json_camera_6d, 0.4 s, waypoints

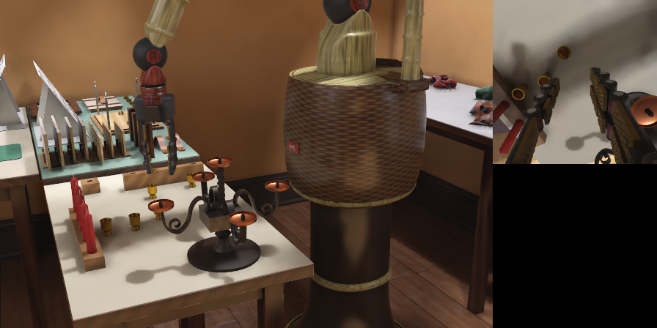R -217 3 1439, 4 95 32, 100 -3 -4, 44. Base. Camera 1378, -3 -95 -32
{"arm": {"position": [-0.217, 0.003, 1.439], "rotation": [0.026, -0.319, 0.947, 0.999, -0.030, -0.038], "gripper": 0.044}, "base": [0.000, 0.000, 0.000]}

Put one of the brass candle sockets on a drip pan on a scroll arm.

{"arm": {"position": [-0.233, 0.079, 1.495], "rotation": [0.026, -0.321, 0.947, 0.999, -0.019, -0.034], "gripper": 0.044}, "base": [0.000, 0.000, 0.000]}
